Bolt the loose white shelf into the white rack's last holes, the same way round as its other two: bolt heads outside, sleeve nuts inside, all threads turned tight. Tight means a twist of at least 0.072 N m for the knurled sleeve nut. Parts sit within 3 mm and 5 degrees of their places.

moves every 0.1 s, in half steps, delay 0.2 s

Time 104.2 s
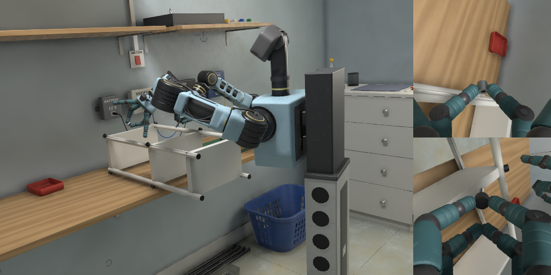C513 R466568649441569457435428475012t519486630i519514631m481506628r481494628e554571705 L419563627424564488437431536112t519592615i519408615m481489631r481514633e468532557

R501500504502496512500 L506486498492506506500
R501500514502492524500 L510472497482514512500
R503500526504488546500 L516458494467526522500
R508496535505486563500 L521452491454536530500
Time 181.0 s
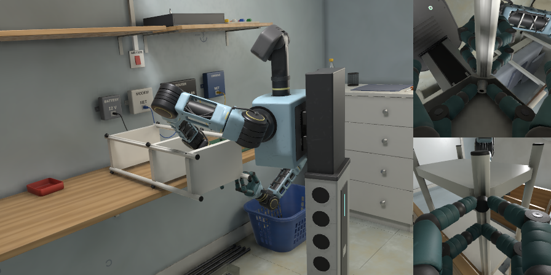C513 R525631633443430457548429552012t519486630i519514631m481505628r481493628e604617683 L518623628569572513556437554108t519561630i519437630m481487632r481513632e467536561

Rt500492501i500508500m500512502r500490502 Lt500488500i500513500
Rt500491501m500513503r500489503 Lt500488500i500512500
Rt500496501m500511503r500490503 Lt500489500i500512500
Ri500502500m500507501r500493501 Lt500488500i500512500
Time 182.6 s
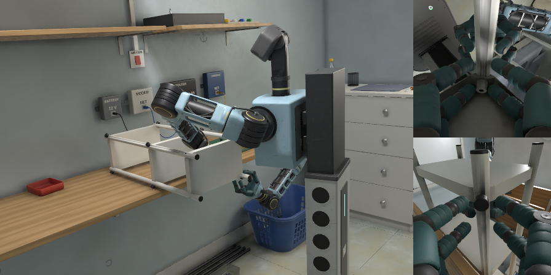C513 R525632633443430458549429551029t519477631i519523631m481522631r481478631e604617683 L517622627569572513556437554019t519517631i519482631m481482630r481518631e467536561

R522528518 L484482487m500501501
R525532521
R521526516 L496494495m500501500
R513516510
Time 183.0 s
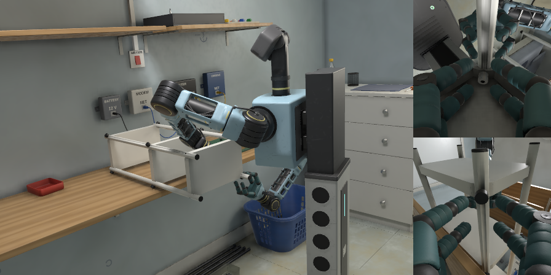C513 R528635635443430457549429551029t519477631i519523631m481522631r481478631e604617682 L515619626568572513556437553019t519517631i519482631m481482631r481518631e467534558

hold
hold
hold
R501490507506496495500 L491492492497500503500t500504500i500497500m500496500r500503500
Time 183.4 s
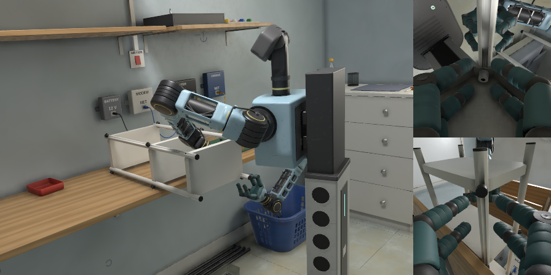C513 R529637637443430458549429551029t519477631i519523631m481522631r481478631e604617682 L515619626568572513557437553019t519517631i519482631m481483631r481518631e467534558

R500480518515490490500 L477484485495498507500e503488485
R499462534526482481500 L457472476489498512500t500503500m500497500e502484467
R499448542537474475500 L443464469487498516500e500486453
R494434549546470470500 L433456462484498518500e500490446
R488426549553468470500 L429454460485498520500e498494444
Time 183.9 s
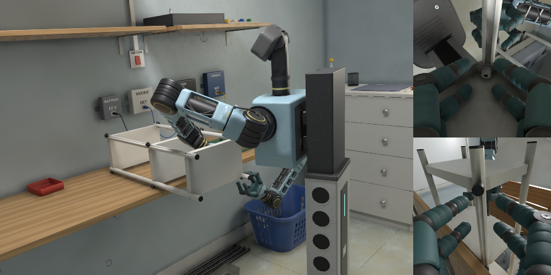C513 R529634640441437449541423548029t519477631i519523631m481522631r481478631e608609691 L511617624566575511558440555025t519521631i519480631m481479631r481520631e468531554

R481420546556468470500 L429448460485498520500e500494446
R475420542557468472500 L432440465486498517500e501496450
R473428533551472477500 L442422473489498515500e504492458
R473442524543480483500 L454404481490498510500
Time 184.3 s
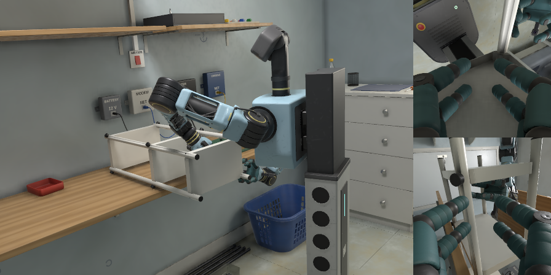C513 R526622648445468423517405527029t519477631i519523631m481522631r481478631e612589705 L499609617557582506563452561026t519521631i519479631m481479631r481521631e467530545

R483462514528488490500 L463386489
L471374493
L473370496
R500498500 L476370499500500500500e522466492
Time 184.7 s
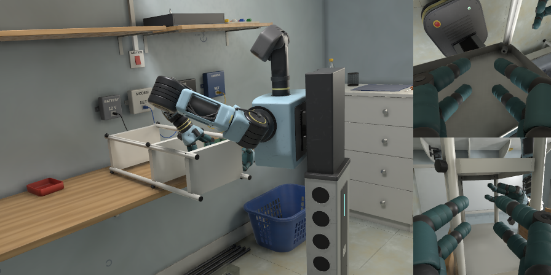C513 R523616650450487414508401511029t519477631i519523631m481522631r481478631e612579708 L492595615553585503565457563026t519521631i519479631m481479631r481521631e469527540

L479378506506494495500e519472492
L486392517515488487500
L493412532527476476500
L497430544536464465500
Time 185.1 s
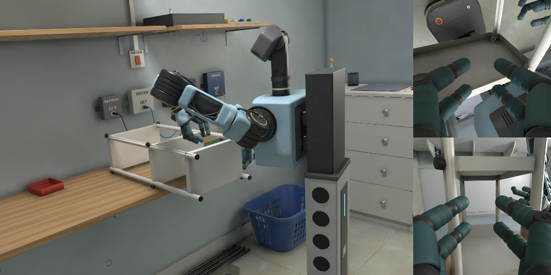C513 R523615651451488414508401509029t519477631i519523631m481522631r481478631e612578708 L488574616554584506563455564026t519521631i519479631m481479631r481521631e472523537

L496444552543456457500
L494452556544450456500
L492462556543448455500e486544452
L489470556540446454500e489544455
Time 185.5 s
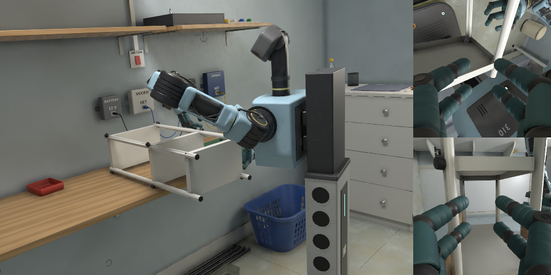C513 R523615651451488414508401509029t519477631i519523631m481522631r481478631e612578708 L488565623564571529543436563026t519521631i519479631m481479631r481521631e470527532

L488482549533452458500
L489490537525460464500
L493496524
L496498511508486488500
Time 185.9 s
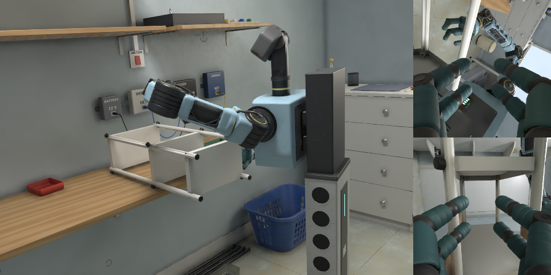C513 R523615651451488414508401509029t519477631i519523631m481522631r481478631e612578708 L486560633565545561507417555026t519521631i519479631m481479631r481521631e469533526

hold
hold
L502500499
hold
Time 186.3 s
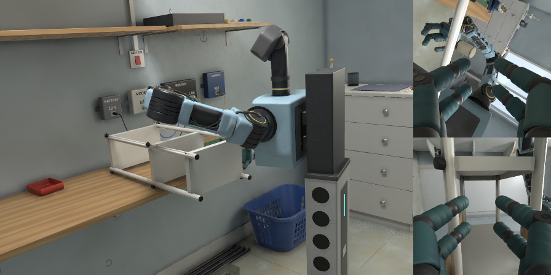C513 R523615651451488414508401509029t519477631i519523631m481522631r481478631e612578708 L485559635564540566499415552026t519521631i519479631m481479631r481521631e468535524

Rt500490500i500510500m500496500r500504500
Rt500472500i500520501
Rt500471501i500520501
Rt500471498i500520499
Rt500472493i500520497
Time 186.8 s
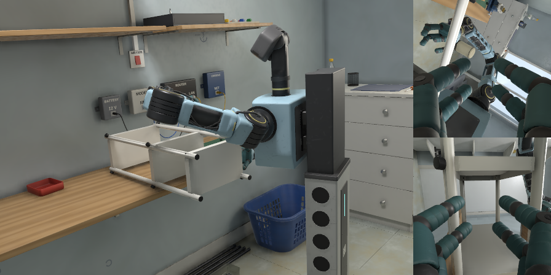C513 R523615651451488414508401509066t519455632i519538632m481519631r481481631e612578708 L485559635564540566499415552026t519521631i519479631m481479631r481521631e468535524

Rt500472490i500520496
Rt500478491i500520495
Rt500484492i500516495
Rt500487492i500512496
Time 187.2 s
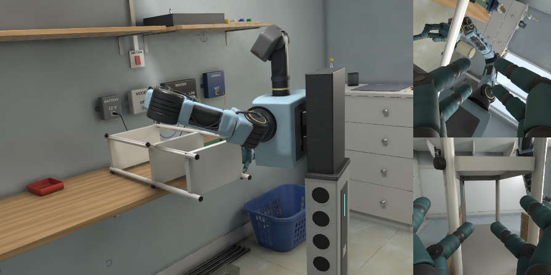C513 R523615651451488414508401509112t519425625i519557629m481518631r481482631e612578708 L485559635564540566499415552026t519521631i519479631m481479631r481521631e468535524

Rt500490493i500509497
Rt500494496i500507498
Ri500506498
Ri500505499
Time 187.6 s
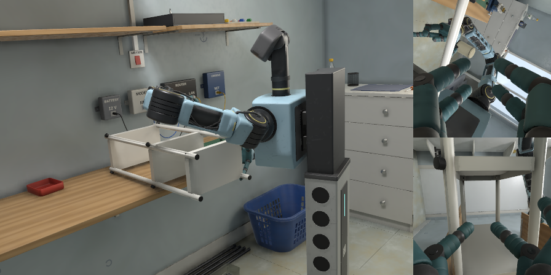C513 R523615651451488414508401509112t519409616i519572625m481518631r481482631e612578708 L485559635564540566499415552026t519521631i519479631m481479631r481521631e468535524

Ri500505498
Ri500505498
Ri500505498 B500499499
Ri500505498 B501494491
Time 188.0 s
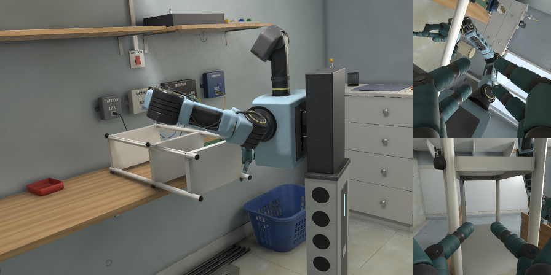C513 R523615651451488414508401509112t519408615i519578623m481518631r481482631e612578708 L485559635564540566499415552026t519521631i519479631m481479631r481521631e468535524

Ri500505498 B502485475
Ri500505497 B503474457
Ri500505497 B504464443
Ri500505497 B504458434
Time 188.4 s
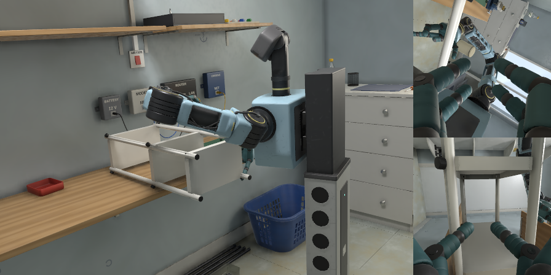C513 R527615655447489416508401509112t519408615i519584621m481518631r481482631e622579710 L488559641567539563501415552026t519521631i519479631m481479631r481521631e467535536

Ri500505497 L505500503500500500500 B504456430
Ri500505497 B504457431
B504462439
B503470451
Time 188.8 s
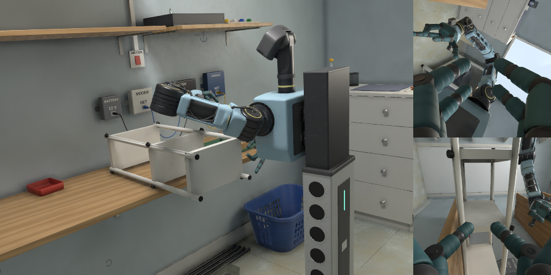C513 R552616682431488429510401507112t519408615i519591616m481518631r481482631e653578714 L512560676578540548512415551026t519521631i519479631m481479631r481521631e467535573

B502480467
L495498491 B502491484
B509494487
B521489476
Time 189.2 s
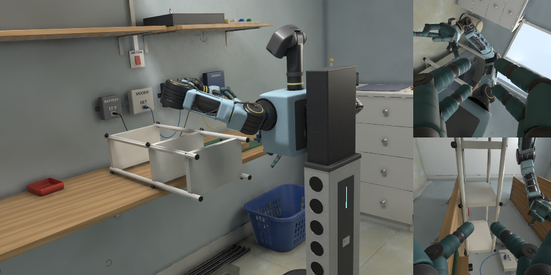C513 R567616692423488437511401506112t519408615i519592615m481518631r481482631e670578714 L526559691583540539517415550026t519521631i519479631m481479631r481521631e470536592

B534480460
B540476453
B538478456
B526485469
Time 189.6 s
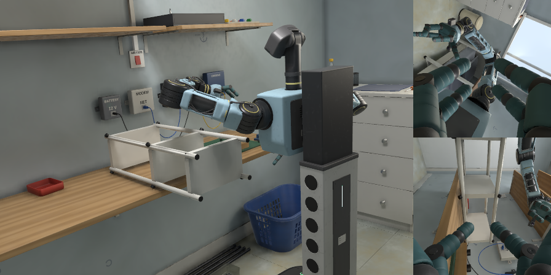C513 R570615703419488443511401505112t519408615i519592615m481518631r481482631e677579719 L529559705586539533520414548026t519521631i519479631m481479631r481521631e467535617

hold
hold
hold
hold
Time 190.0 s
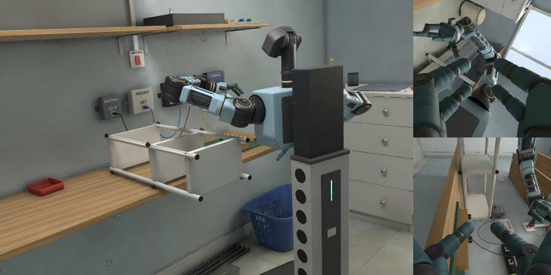C513 R575615715415488449511401504112t519408615i519592615m481518631r481482631e681578722 L535559720588539527524415546026t519521631i519479631m481479631r481521631e465535631

hold
hold
hold
hold
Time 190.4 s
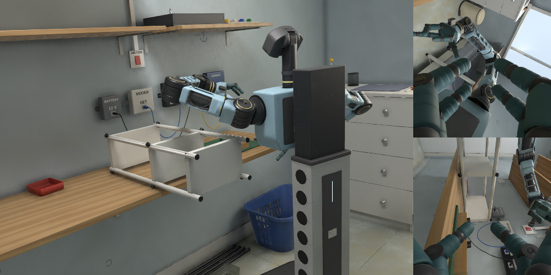C513 R575616715415488449511401505112t519408615i519592615m481518631r481482631e681579722 L535560720588539527524415547026t519521631i519479631m481479631r481521631e466535631

hold
hold
hold
hold
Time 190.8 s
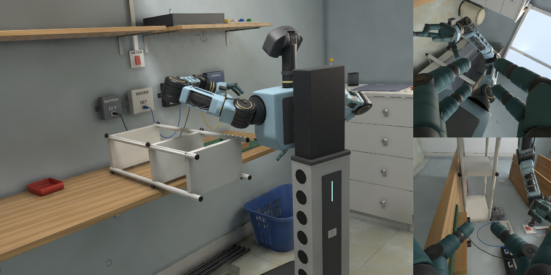C513 R575615715415488449511401504112t519408615i519592615m481518631r481482631e681578722 L535559720588539527524415546026t519521631i519479631m481479631r481521631e466535631

hold
R489482506509500492500
R476466515520498484500
R453442534537496472500
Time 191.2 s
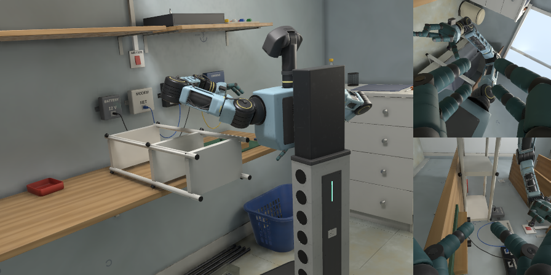C513 R575615716415490449510401503112t519408615i519592615m481518631r481482631e681578722 L535559720588539527524415546026t519521631i519479631m481479631r481521631e466535631

R433428555550496467500
R418428577558498463500
R408436596560500466500
R401454612557504469500
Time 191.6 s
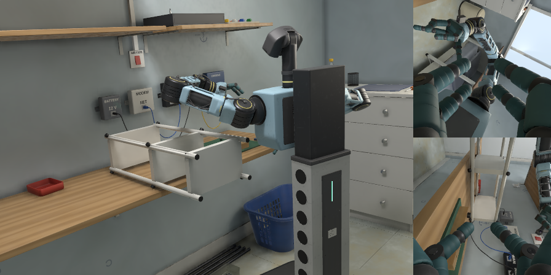C513 R567607722417514446495402482112t519408615i519592615m481518631r481482631e680574725 L535559720588539527524415546026t519521631i519479631m481479631r481521631e466535631

R397468621553506470500 L500500500502498499500
R392484624549508468500 L505506509501492492500
R391496623549510465500 L511514520500480484500
R391506623549510462500 L518528534497464471500
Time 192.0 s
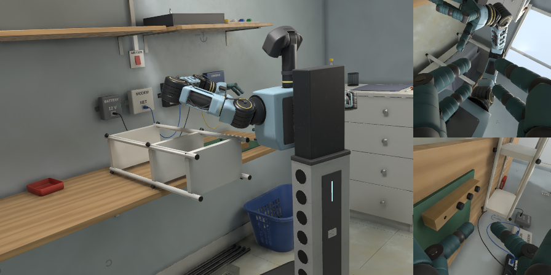C513 R550602743422545457477415453112t519408615i519592615m481518631r481482631e666577735 L535560721588538528522414547026t519521631i519479631m481479631r481521631e465536631

R394512623548514458500 L521544548494450464500
R398516625550516454500 L522558555488440463500
R406520629552522450500 L517568556481432467500
R423522630555524447500 L513570551473428476500
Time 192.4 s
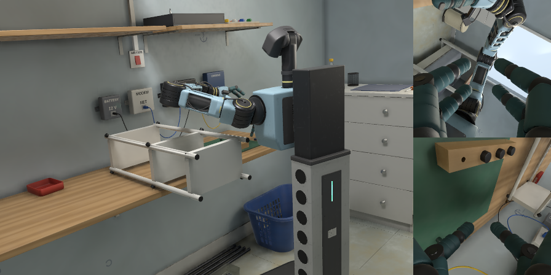C513 R535604760431567472460433438112t519408615i519592615m481518631r481482631e644574745 L538565727585526545499414551026t519521631i519479631m481479631r481521631e463542631

R440524632555528444500 L510570546466428484500
R462524630554532446500 L506564539461430493500
R476524626552534447500 L505560535458430499500
R490526611547532454500 L500554528454432504500e563390555
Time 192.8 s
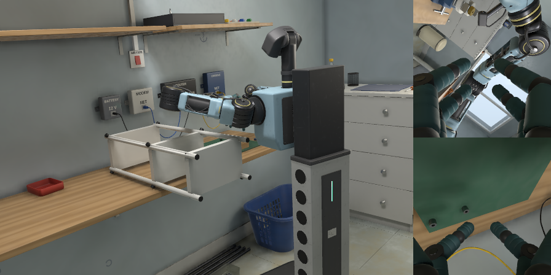C513 R524608784454589505435470431112t519408615i519592615m481518631r481482631e621566747 L539577737564528572467426559026t519521631i519479631m481479631r481521631e464542634

R501530592540528460500 L499550524451434507500e586374561
R504536561527518473500 L495548519448436509500
R507540533 L494546515444438510500
R506534513 L493548511441442510500e694352553
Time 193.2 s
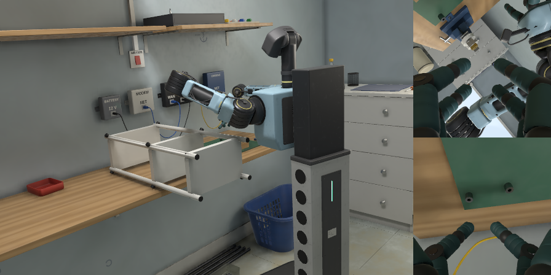C513 R524612798473593526423495437112t519408615i519592615m481518631r481482631e604561743 L539584741541546579450439562026t519521631i519479631m481479631r481521631e474525643

R507524502503502497500 L493544511442446509500e718372549
L492536509450452505500e631438543
L491530505456462503500e526508541
L490532498459470500500e462548542
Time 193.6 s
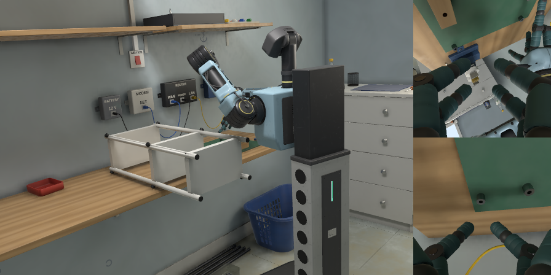C513 R525616800476593529422499438112t519408615i519592615m481518631r481482631e602563742 L537592742516570569435455561026t519521631i519479631m481479631r481521631e501506650

L490540490455476498500
L488546489446474498500
L493550488437472495500
L491550486428472494500
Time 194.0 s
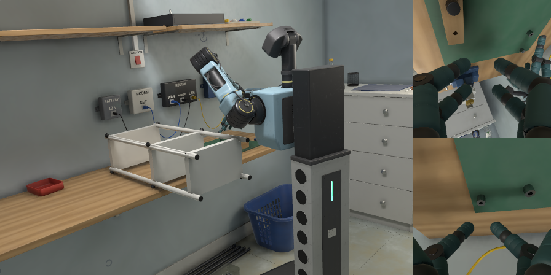C513 R524616800477593529421500438112t519408615i519592615m481518631r481482631e602563742 L535599742505586550424471558026t519521631i519479631m481479631r481521631e496513656

L493544485430476493500
L493532485437482492500
L496520485451488494500e514546545
hold
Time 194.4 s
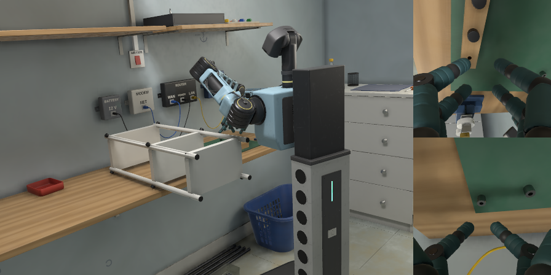C513 R525616800477593529421500438112t519408615i519592615m481518631r481482631e602563742 L534605740503598520417492555026t519521631i519479631m481479631r481521631e496524667

L499504493486496499500
L499500496
hold
hold
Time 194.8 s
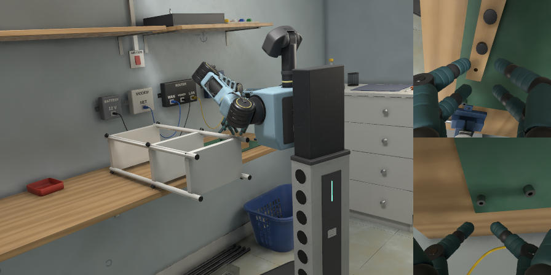C513 R525616800476593529421500438112t519408615i519592615m481518631r481482631e602563742 L533607739505600507415500553026t519521631i519479631m481479631r481521631e497527670

hold
hold
hold
R502498496
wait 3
R503506497 L502508499
R503516497502500499500 L502518499
R505532496 L502532499
R505542496 L502544499
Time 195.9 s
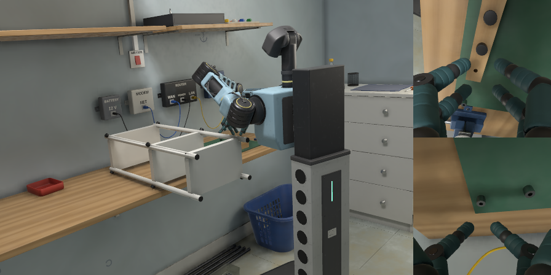C513 R525618800477593529421500438112t519408615i519592615m481518631r481482631e602563742 L533608739504600507415500553026t519521631i519479631m481479631r481521631e497527670

R505546496 L500546497
R503542497 L502544496
R503534497 L502534496e503516510
R502524499 L500526497e506510508
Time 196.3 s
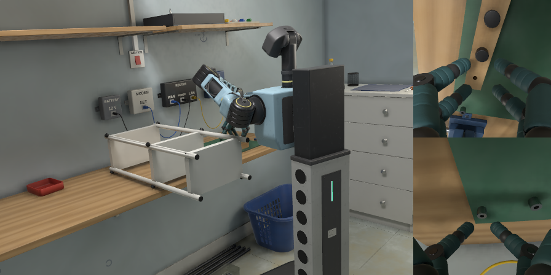C513 R525625800477593530421500438112t519408615i519592615m481518631r481482631e602566742 L533615739504600507415500553026t519521631i519479631m481479631r481521631e497530672

hold
hold
R502502496
hold
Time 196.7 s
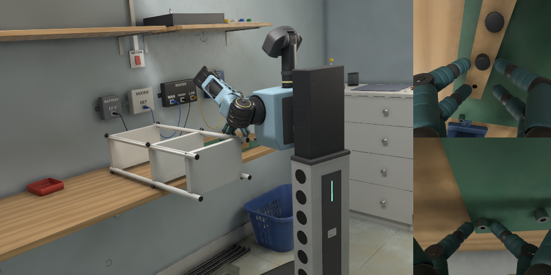C513 R525627800477593530421500438112t519408615i519592615m481518631r481482631e602568742 L533618739504600507415500553026t519521631i519479631m481479631r481521631e498531673

hold
hold
R499498498
hold
hold
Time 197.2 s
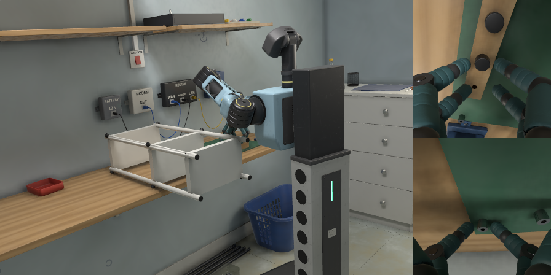C513 R525627800477593530421500438112t519408615i519592615m481518631r481482631e602568742 L533618739504600507415500553026t519521631i519479631m481479631r481521631e498531673

hold
R500498497
hold
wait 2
Rm500493500r500507500
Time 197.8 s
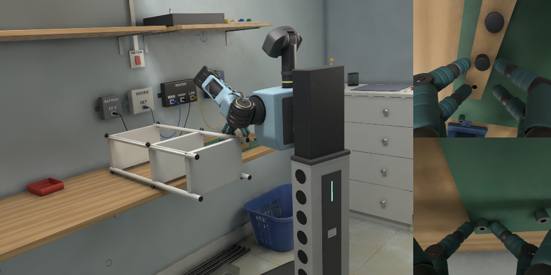C513 R525627800477593530421500438112t519408615i519592615m481518631r481482631e601568741 L533618739504600507415500553026t519521631i519479631m481479631r481521631e498531673

hold
hold
Rm500496500r500504500
Rm500494500r500506500
Rm500492499r500509499
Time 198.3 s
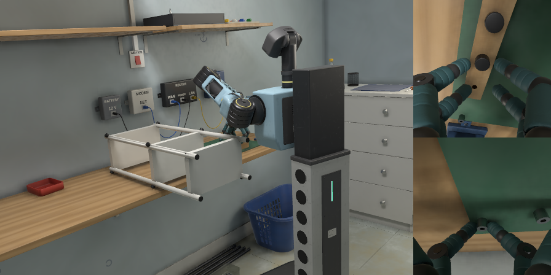C513 R525627800477593530421500438112t519408615i519592615m481514631r481486632e601568741 L533618739504600507415500553026t519521631i519479631m481479631r481521631e498531673

Rm500490498r500511498
Rm500488497r500512496
Rm500487495r500513494
Rm500487494r500511495
